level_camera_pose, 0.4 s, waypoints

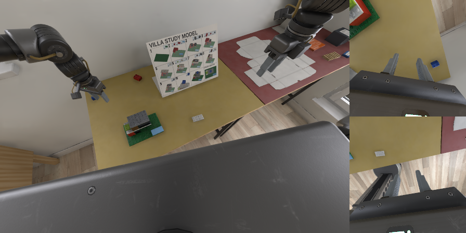R 328 307 347, -1 100 0, 90 1 44, 42. L -375 508 368, 0 100 0, -96 1 27, 48. Camera 622, 0 89 46, 100 0 0
R582577337499600500590501544042 L406627342500600500404501527048

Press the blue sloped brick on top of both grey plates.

L385633357500600500402500479048
